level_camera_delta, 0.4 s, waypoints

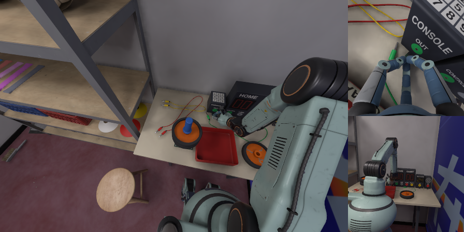R 289 692 420, -24 67 70, 97 16 18, 0, tips 0 -7 147, 7 4 148, -6 4 147. Base. Camera 1506, 0 86 52, 100 0 0

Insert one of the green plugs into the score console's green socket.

R505500520500500500500t500505498i495497497m506497497 B500500500
